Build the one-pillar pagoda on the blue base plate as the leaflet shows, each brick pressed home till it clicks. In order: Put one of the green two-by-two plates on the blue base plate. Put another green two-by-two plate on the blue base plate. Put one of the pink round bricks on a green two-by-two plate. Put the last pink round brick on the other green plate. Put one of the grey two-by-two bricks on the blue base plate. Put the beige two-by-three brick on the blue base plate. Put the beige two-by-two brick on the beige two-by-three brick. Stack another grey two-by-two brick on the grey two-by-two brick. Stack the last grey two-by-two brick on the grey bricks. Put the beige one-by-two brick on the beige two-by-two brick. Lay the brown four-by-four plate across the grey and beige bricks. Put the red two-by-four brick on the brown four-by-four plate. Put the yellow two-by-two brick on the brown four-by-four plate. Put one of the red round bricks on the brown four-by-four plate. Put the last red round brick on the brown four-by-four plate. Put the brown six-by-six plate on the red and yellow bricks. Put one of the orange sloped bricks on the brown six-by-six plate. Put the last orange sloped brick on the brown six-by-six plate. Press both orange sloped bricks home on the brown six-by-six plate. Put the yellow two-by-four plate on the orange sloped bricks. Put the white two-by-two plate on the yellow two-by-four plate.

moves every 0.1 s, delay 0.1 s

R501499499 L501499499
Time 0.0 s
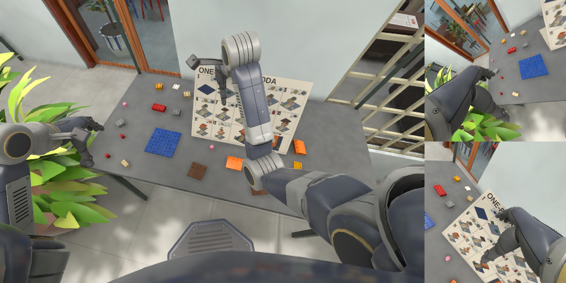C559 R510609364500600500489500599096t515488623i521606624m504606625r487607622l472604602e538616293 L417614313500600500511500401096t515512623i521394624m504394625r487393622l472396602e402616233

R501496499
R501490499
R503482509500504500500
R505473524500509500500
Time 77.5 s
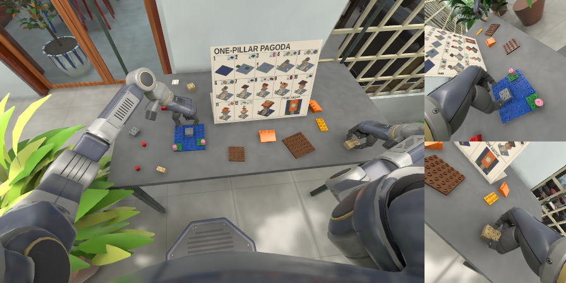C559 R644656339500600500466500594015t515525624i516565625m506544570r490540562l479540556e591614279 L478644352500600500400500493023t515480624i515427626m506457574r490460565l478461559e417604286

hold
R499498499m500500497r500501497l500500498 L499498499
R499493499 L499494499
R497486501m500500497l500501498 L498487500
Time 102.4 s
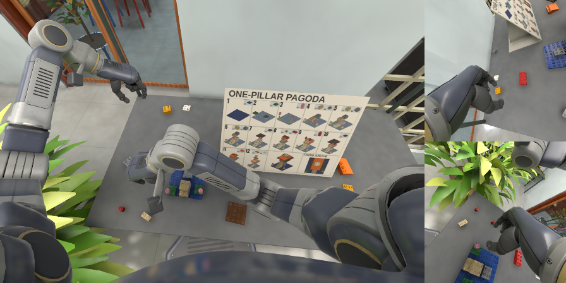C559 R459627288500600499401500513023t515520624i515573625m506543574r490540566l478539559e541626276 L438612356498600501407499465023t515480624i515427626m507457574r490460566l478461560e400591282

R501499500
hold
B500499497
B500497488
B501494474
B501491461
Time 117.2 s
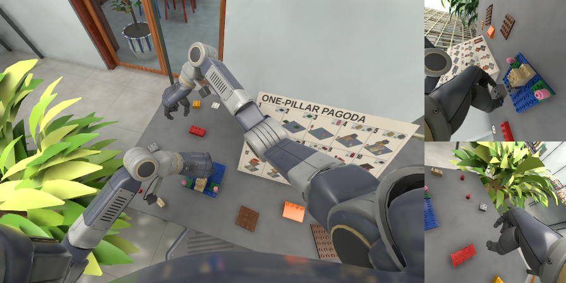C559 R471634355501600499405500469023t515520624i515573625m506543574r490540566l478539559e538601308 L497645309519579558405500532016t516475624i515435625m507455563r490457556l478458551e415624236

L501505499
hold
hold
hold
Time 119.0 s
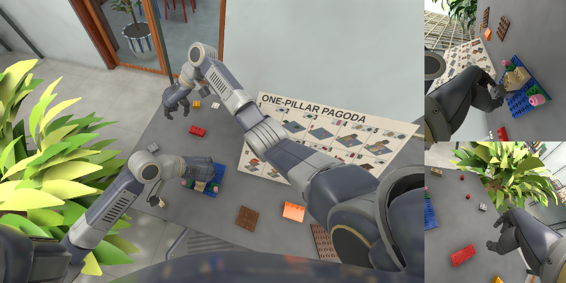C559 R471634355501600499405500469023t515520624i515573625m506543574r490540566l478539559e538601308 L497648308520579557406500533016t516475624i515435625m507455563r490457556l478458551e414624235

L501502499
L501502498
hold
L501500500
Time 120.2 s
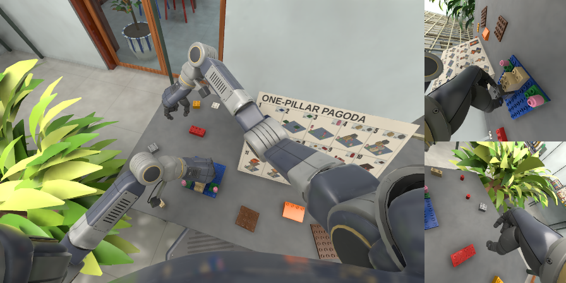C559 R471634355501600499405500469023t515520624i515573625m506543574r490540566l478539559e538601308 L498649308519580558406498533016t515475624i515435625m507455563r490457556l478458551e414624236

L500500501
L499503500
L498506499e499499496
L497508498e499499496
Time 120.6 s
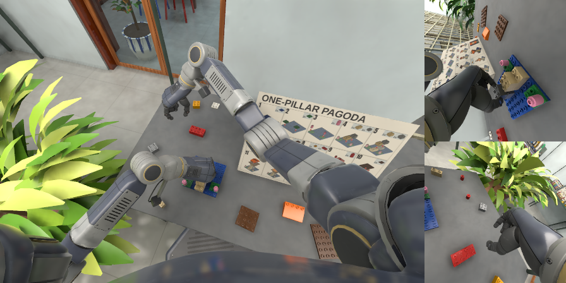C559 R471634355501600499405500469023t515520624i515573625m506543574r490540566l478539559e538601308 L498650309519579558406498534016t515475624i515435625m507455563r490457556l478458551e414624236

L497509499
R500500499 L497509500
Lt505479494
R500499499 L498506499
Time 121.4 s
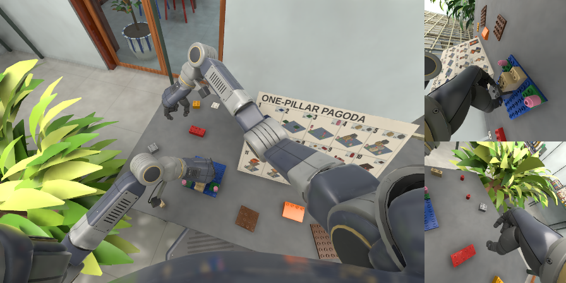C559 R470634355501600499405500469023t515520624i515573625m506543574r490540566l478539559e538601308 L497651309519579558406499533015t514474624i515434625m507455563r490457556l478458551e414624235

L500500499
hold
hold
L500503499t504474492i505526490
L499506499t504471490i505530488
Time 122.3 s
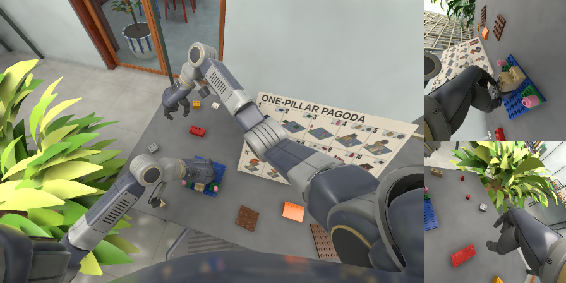C559 R470634355501600500405500469023t515520624i515573625m506543574r490540566l478539559e538601308 L497652309520579558406499533015t511474623i515434625m507455563r490457556l478458551e413623235

L499508501
L500505501
L501501501
L501499500
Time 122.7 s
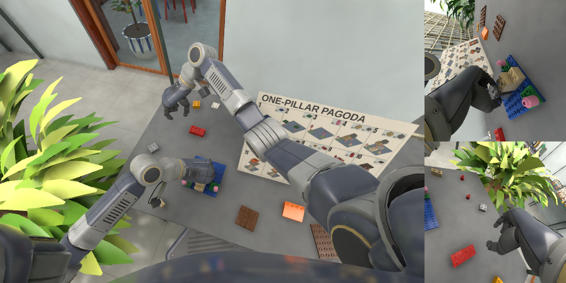C559 R470634355501600499405500469023t515520624i515573625m506543574r490540566l478539559e538601308 L497651309519579558406499533015t512474624i515434625m507455563r490457556l478458551e413623235

L501499500
hold
hold
hold
hold
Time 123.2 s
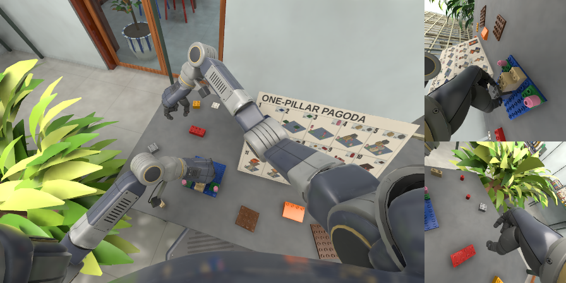C559 R470634355501600499405500469023t515520624i515573625m506543574r490540566l478539559e538601308 L497651309519580558406498533015t513475624i515434625m507455563r490457556l478458551e414624236

hold
L501501500
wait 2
R501494499t500496500i500504500 L500500499t503477493i504524491
R501487499t500494500i500506500 Lt501492498i501508498
R501477499 L500499499t500501500i500499500
R500470501 L501498499t500502500i500498500e504502499
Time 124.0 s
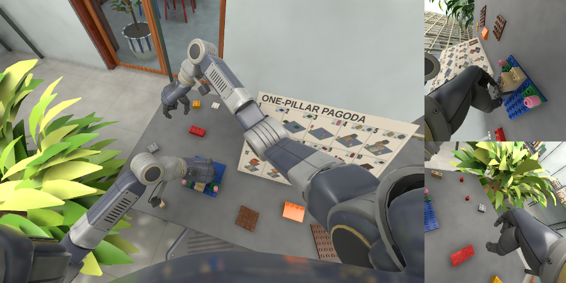C559 R471630355501600499405500469030t515516625i515578625m506543574r490540566l478539559e538600308 L497651309519580558406498533016t513475624i515434625m507455563r490457556l478458551e414624235

R498465510 L501493499t500503500i500497500e506503499
R497463517 L499487500500499500500t500504500i500497500
R498469512 L492479504497495501500t501510500i500489500m500501505r500500503l500500503
R500479503 L483475509494490502500t502508501m499500506r500501504l500501503
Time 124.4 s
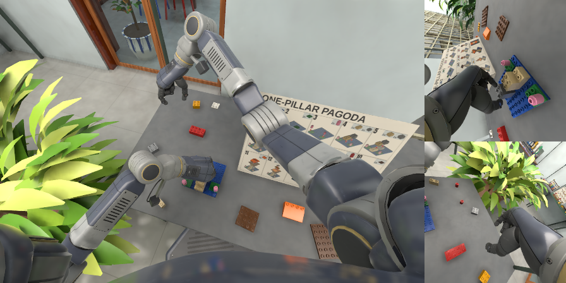C559 R470615360501600499405500469032t515514624i515579625m506543574r490540566l478539559e535591313 L496647309518580557405498532022t513479624i515429626m507455563r490457556l478458551e415624235

R501489499 L473478513490485502500m499500506r500502507l501502506
L466485517487480502500m500500505r500501504l500501503
L463491519486479501500m500501505r500499503l500500503
L462496520486479500500r500500502l500500502
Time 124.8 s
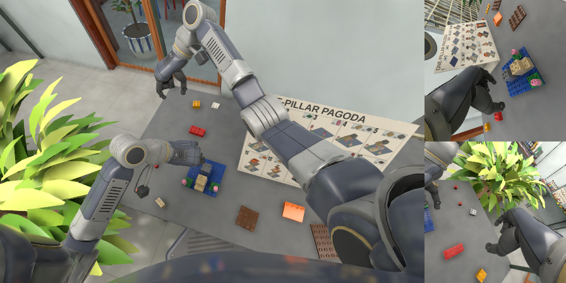C559 R470611360501600499405500469032t515514624i515579625m506543574r490540566l478539559e534587315 L483639315503589546400499508034t515486625i515420626m506456571r490459563l478460556e420627239

L461498520487479499500r500500502
L461501520487478499500
L461505520487478497500r500501501l501500501
L461510520487479496500r500501501
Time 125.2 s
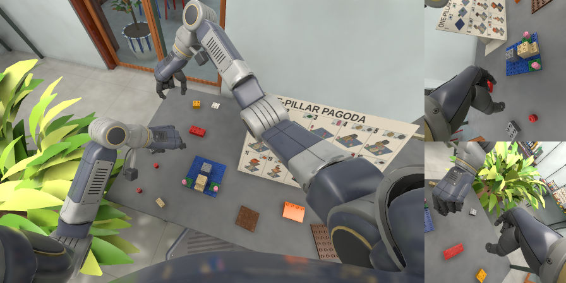C559 R470611360501600499405500469032t515514624i515579625m506543574r490540566l478539559e535588315 L466639324493597525403499476033t515486625i515420626m506456574r490459565l478460558e417625245

L460515520487480495500r500501501
L461518519488480494500l500501501
L467515516491483495500
L477510511494487496500
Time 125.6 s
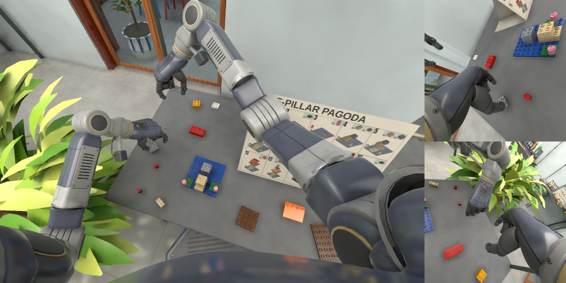C559 R470611360501600499405500469032t515514624i515579625m506543574r490540566l478539559e535588315 L449646331497600504415500448033t515486625i515420626m506456574r490460566l479461559e413622248

L488505505497493498500
hold
hold
L501499499
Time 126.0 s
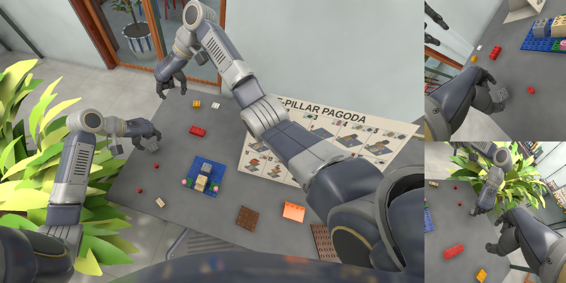C559 R470611360501600499405500469032t515514624i515579625m506543574r490540566l478539559e535588315 L444648334500600500419500441033t515486625i515420626m506456574r490460566l479461560e413622249

hold
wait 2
L501508500t500495500i499505500
L501515500
L501516500t500495500i500505500
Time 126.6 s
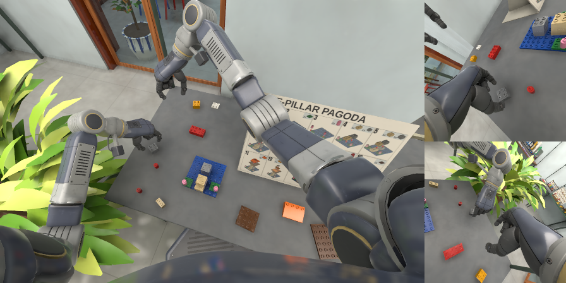C559 R470611360501600499405500469032t515514624i515579625m506543574r490540566l478539559e535588315 L444651334500600500419500441030t515484625i515423626m506456574r490460566l479461560e413622248

L500512499t500495500i500506500
L500508499t500495500i500506500
L500505499t500495500i500506500
L501503499t500494500i500506500
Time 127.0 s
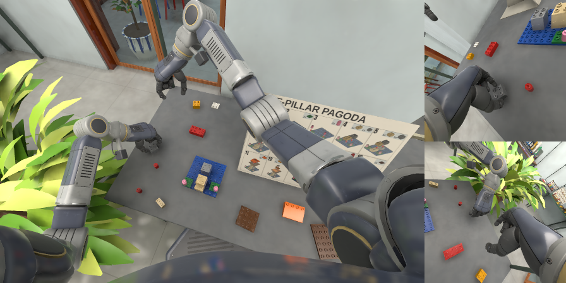C559 R470611360501600499405500469032t515514624i515579625m506543574r490540566l478539559e535588315 L444656334500600500419500441020t515478625i515430626m506456574r490460566l479461560e415624247

Lt500494500i500506500
Lt500498499i500502499
Lt501490497i501510497m500500499r500500499l500500499
Lt502482494i503518494m500500497r500500497l501500497
Lt502476492i503523492
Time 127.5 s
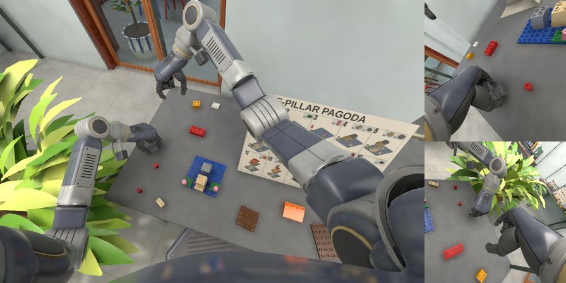C559 R470611360501600499405500469032t515514624i515579625m506543574r490540566l478539559e535588315 L444656334500600500419500441016t515476625i515433625m506456574r490460566l478461560e415624247

Lt502477493i504523492m500500497r500500497l501499497
Lm500500497r500500497l501499497
Lm500500497
Lm500500497r500500497l500500498
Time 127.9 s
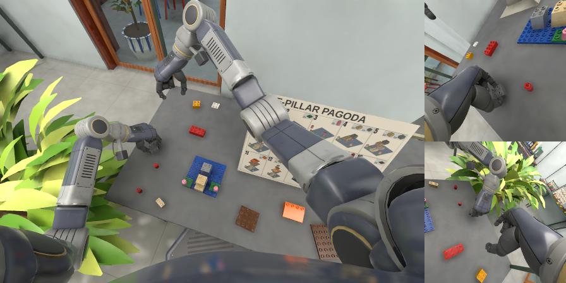C559 R470611360501600499405500469032t515514624i515579625m506543574r490540566l478539559e535588315 L444657334500600500419500441014t515474624i516433625m506456570r490460562l479460556e416624247

hold
Lm500500497r500499497l500500498
L501498499
L501493499m500500497l500499498
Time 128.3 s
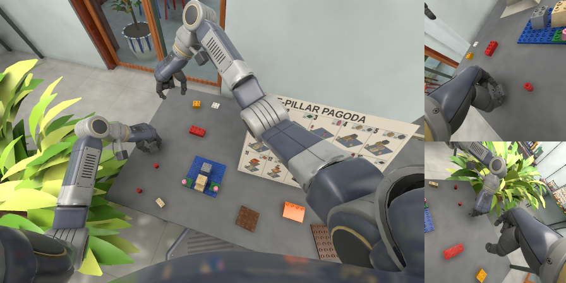C559 R470611360501600499405500469032t515514624i515579625m506543574r490540566l478539559e535588315 L444656334500600500419500441015t515474624i516433625m506456566r490460558l479460553e416624247

L502487499
L512478495500505500500t503478493m500499498r499499499l500499499e489493508
L524471489500512500500
L536469483500519501500
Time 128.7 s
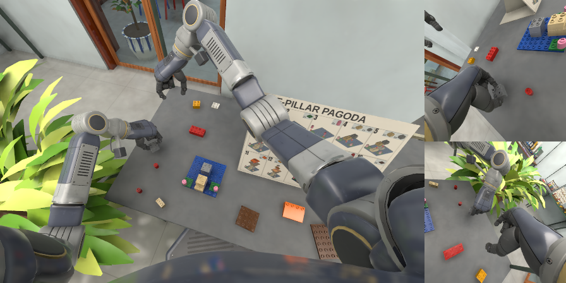C559 R470611360501600499405500469032t515514624i515579625m506543574r490540566l478539559e535588315 L447649332500600500416500445015t515474624i516433625m506455563r490459557l478459551e413622248

L545471479500523500500r500498499l500499499
L549479477500525500500
L549488477500526500500
L548495478499526500500
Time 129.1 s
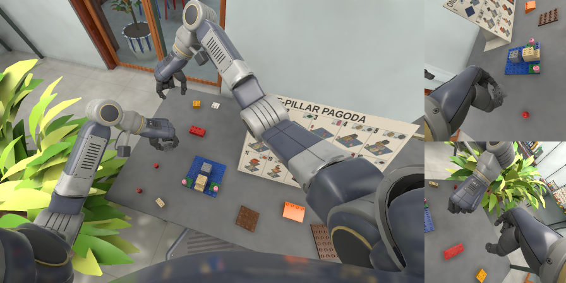C559 R470611360501600499405500469032t515514624i515579625m506543574r490540566l478539559e535588315 L466639324499600501403500477015t515474624i516433625m506455563r490457556l478458551e411619256

L548499478499525500500
L549502478500525499500e509492528
L547503478500524499500
L539506482500520500500
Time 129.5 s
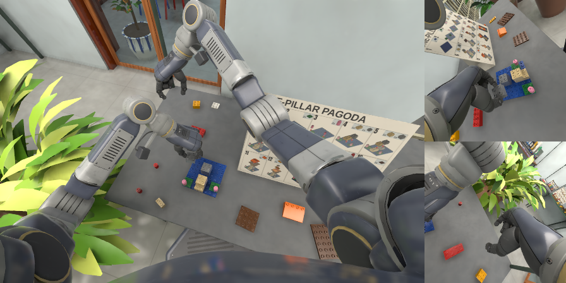C559 R470611360501600499405500469032t515514624i515579625m506543574r490540566l478539559e535588315 L487639314500600500401500516015t515474624i516433625m506455563r490457556l478458550e414616268

L529508486500515500500
L516509492500508499500
L505509497
hold
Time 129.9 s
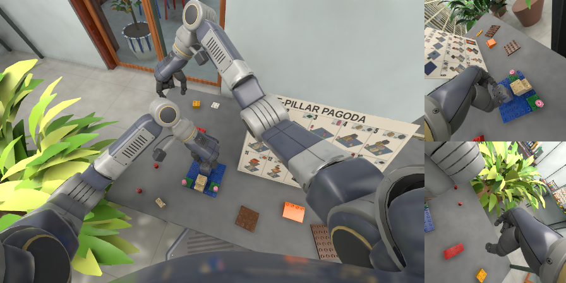C559 R469611360501600499405500469032t515514624i515579625m506543574r490540566l478539559e534588315 L498642309500600500406500534015t515474624i516433625m506455563r490457556l478458550e419614275

hold
hold
hold
Lt504478493
L500500499
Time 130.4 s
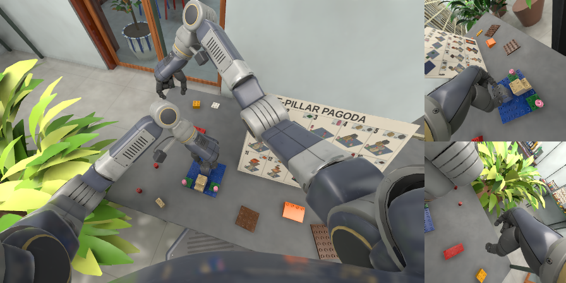C559 R470611360501600499405500469032t515514624i515579625m506543574r490540566l478539559e534588315 L497643309500600500406500534015t515474624i516433625m506455563r490457556l478458550e419615274

hold
hold
hold
L501500501t502474492i503527490
L501502502500499499500t502473491i503527489
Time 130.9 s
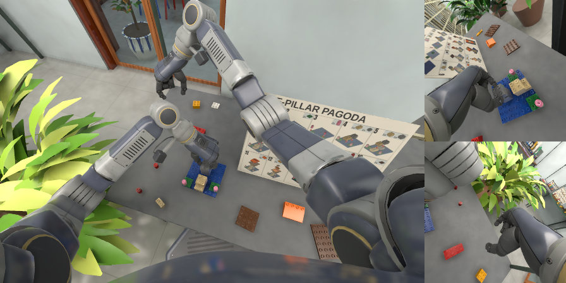C559 R470611360501600499405500469032t515514624i515579625m506543574r490540566l478539559e534588315 L497643309500600500406500534015t517474624i516433625m506455563r490457556l478458550e419615274

hold
L500502500
L501502499
hold
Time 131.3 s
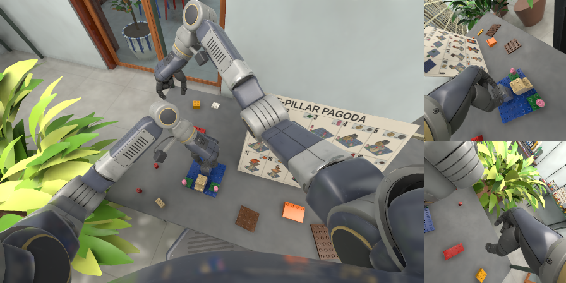C559 R470611360501600499405500469032t515514624i515579625m506543574r490540566l478539559e535588315 L498644310501600500406501533015t517474624i515434625m506455563r490457556l478458550e419615274

L501500500
hold
L499500500
L498500499
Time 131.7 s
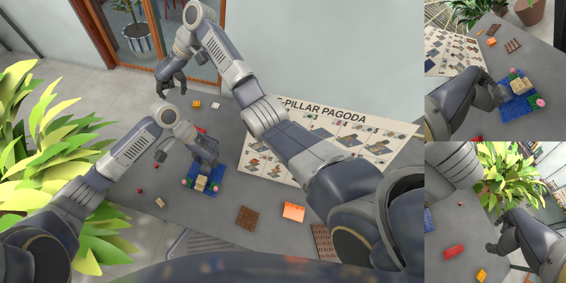C559 R470611360501600499405500469032t515514624i515579625m506543574r490540566l478539559e535588315 L498644311501600500406501533015t517474624i515434625m506455563r490457556l478458550e420615274

L499500497
L501500496t501472491i505527490
L502500498
L503501500
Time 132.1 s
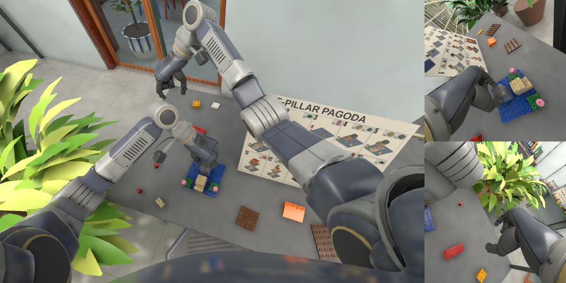C559 R470611360501600499405500469032t515514624i515579625m506543574r490540566l478539559e535588315 L497644310501600500406501533015t517474624i516434625m506455563r490457556l478458550e419616273

hold
L500501501
L499503500
L498505500
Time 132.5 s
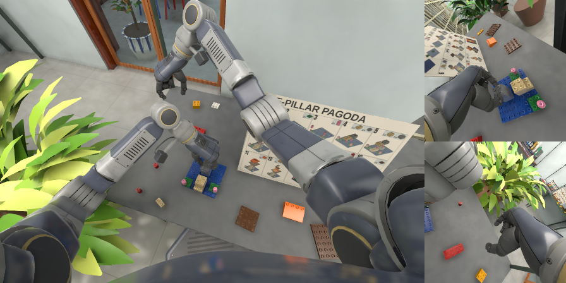C559 R470611360501600499405500469032t515514624i515579625m506543574r490540566l478539559e534588315 L498644310501600500406501533015t516474624i520434626m506455563r490457556l478458550e420616274

L498507499
L498509500
L498508500t503473491i500528489
hold
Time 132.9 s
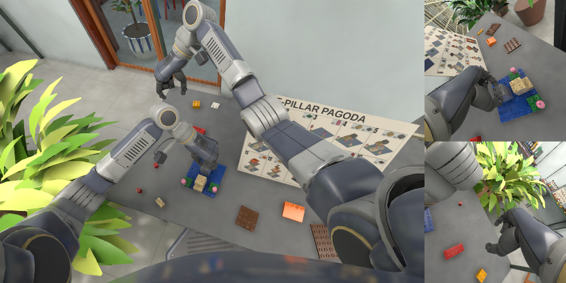C559 R470611360501600499405500469032t515514624i515579625m506543574r490540566l478539559e534588315 L497646311502600500406502533014t516473624i520433626m506455563r490457556l478458550e419616273

L499505501
L500504502t506473491
L500502501
L500501500
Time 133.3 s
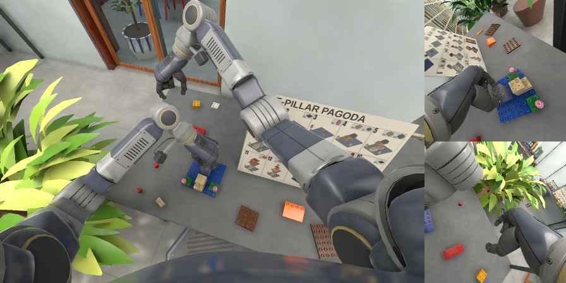C559 R470611361501600500405500469032t515514624i515579625m506543574r490540566l478539559e534588315 L498646311501600500406501533014t514473624i515433625m506455563r490457556l478458550e420616273

L500501500
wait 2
L500501500t504479494i503521493
L500500500t502493498i501507498
Lt500501500i500499500
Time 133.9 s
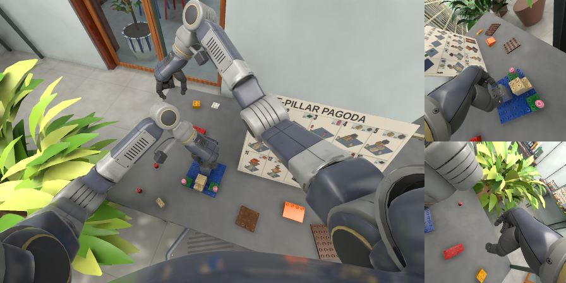C559 R470611360501600499405500469032t515514624i515579625m506543574r490540566l478539559e534588315 L497645310501600500406501533015t515474624i516433625m506455563r490457556l478458550e420616273

L500498499t500502500i500498500
L500493499t500503500i500497500
L499487500500499500500t500504500i500497500
L489479503500494500500t500504500i499496500m500501505r500502504l500502504
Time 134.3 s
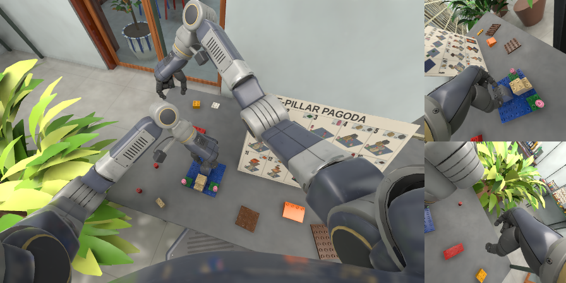C559 R470611360501600499405500469032t515514624i515579625m506543574r490540566l478539559e534588315 L497643310501600500406501533020t514477624i516430625m506455563r490457556l478458550e419616273

L475472507501487500500i499498500m500501506r500501503l500501503e484495494
L461471512500480500500t501501500m500500506r500502507l501502505
L451473514500475500500m500500506r500500504
L447476515500473500500m500500505r500500504l500500502
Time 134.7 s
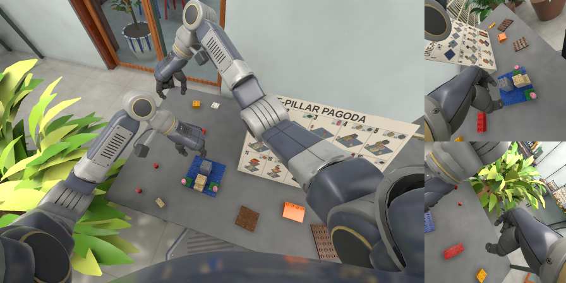C559 R470611360501600499405500469032t515514624i515579625m506543574r490540566l478539559e534588315 L484632315501600501401501510024t515480624i515427625m506456569r490459561l478460555e414614270

L447479516500472500500m500501504r500500502l500500502
L448481516500472501500m500500502r500500502
R501501497500501500500 L448482516500473501500e485495485
R499510486500505500500 L448483516500473501500r500501501l500500502e485493487
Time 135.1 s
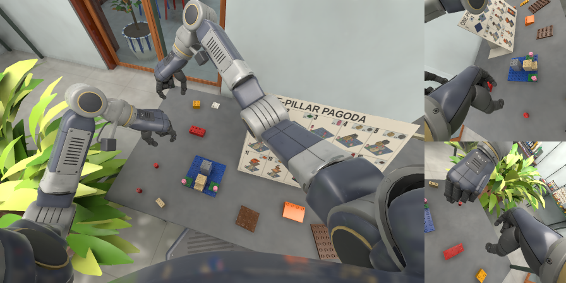C559 R470611360501600499405500469032t515514624i515579625m506543574r490540566l478539559e535588315 L461623322501600501405501468023t515480624i515427625m506457574r490459564l478461558e407615260

R497519471501510500500 L449484515500473500500r500501501
R496523457501516500500 L450486515500474500500r500501501l501500501
R494522448500519501500 L452487514500474501500l501500501
R494522443500521501500 L451488515500474501500
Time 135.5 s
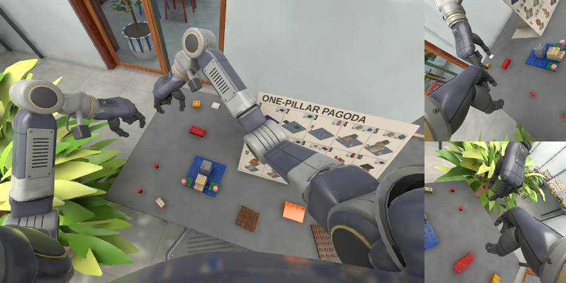C559 R468620346501600500401501487032t515514624i515579625m506543574r490540566l478539559e538602307 L438617329501600501425502434023t515480624i515427625m506456574r490460566l479461559e402613255

R493522441500522500500 L450488515500474500500
R492523440500522500500 L456490513500477500500e489490498
R492525439500522500500 L467491510501482501500
R493529439500523500500 L482494506501490501500
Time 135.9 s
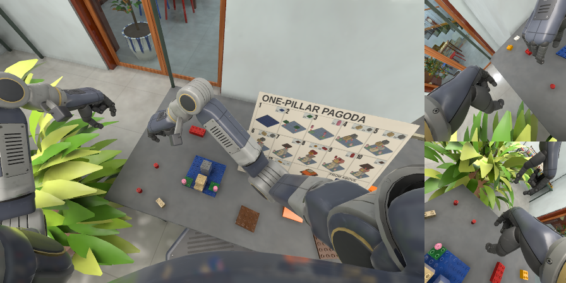C559 R464630321500600500402500520032t515514624i515579625m506543574r490540566l478539559e543621287 L418612336501600501454501411023t515480624i515427625m506456574r490460566l479461560e398610254

R493532439500523501500 L495498502500497501500
R493531440500523501500
R493527441500523500500
R494519450500519500500
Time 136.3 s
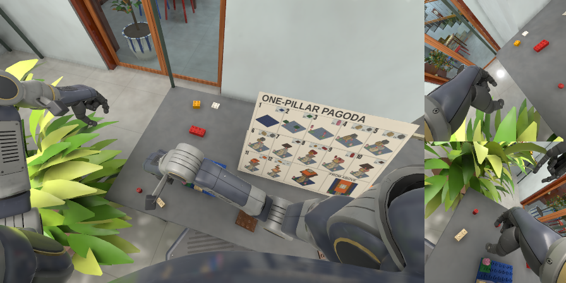C559 R461643295500600500415500552032t515514624i515579625m506543574r490540566l478539559e548630265 L415612337500600501459501409023t515480624i515427625m506456574r490460566l479461560e397608254

R496512462500515500500
R498506478500509500500
R500502492
hold
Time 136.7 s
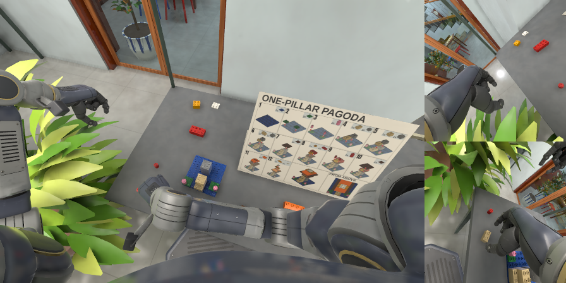C559 R459648281500600500426499567032t515514624i515579625m506543574r490540566l478539559e549632259 L415612337500600501459501409023t515480624i515427625m506456574r490460566l479461560e397608254

hold
hold
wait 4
L501498499
hold
